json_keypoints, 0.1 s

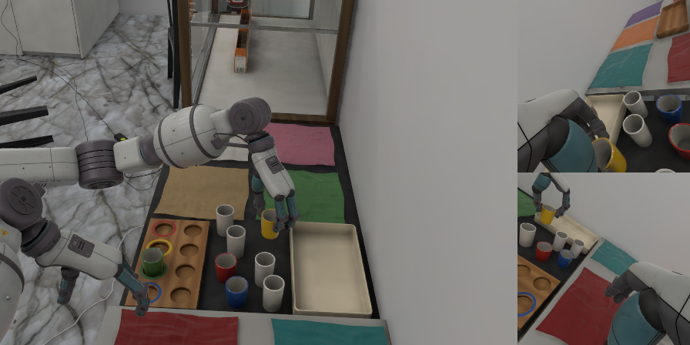R 636 -9 188, 0 0 -100, 100 0 0, 119, tips 21 -14 152, 30 130 154, 6 130 155. L 947 310 132, 0 -1 -100, -68 74 -1, 42, tips 22 -26 153, 30 -88 154, 6 -88 155. Base. Camera 903 -613 927, 1 81 -58, 100 3 5
{"right": {"points": [636.6, -8.9, 307.6, 566.9, -8.8, 187.7, 705.9, -9.0, 187.5], "thumb": [21.3, -13.5, 151.9], "index": [30.0, 129.6, 153.6], "middle": [5.7, 130.2, 154.5]}, "left": {"points": [946.6, 310.2, 251.9, 925.9, 332.5, 131.8, 967.9, 286.6, 132.1], "thumb": [21.6, -25.8, 152.9], "index": [29.9, -88.4, 154.2], "middle": [5.6, -88.4, 154.6]}, "base": [0.0, 0.0, 0.000]}

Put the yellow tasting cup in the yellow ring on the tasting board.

{"right": {"points": [636.2, -8.8, 307.9, 566.6, -8.7, 188.0, 705.6, -8.8, 187.9]}, "left": {"points": [920.1, 309.4, 275.9, 903.8, 325.4, 155.8, 937.1, 292.1, 156.0], "thumb": [22.5, -33.8, 151.3], "index": [29.7, -82.9, 153.2], "middle": [5.7, -85.2, 153.9]}}
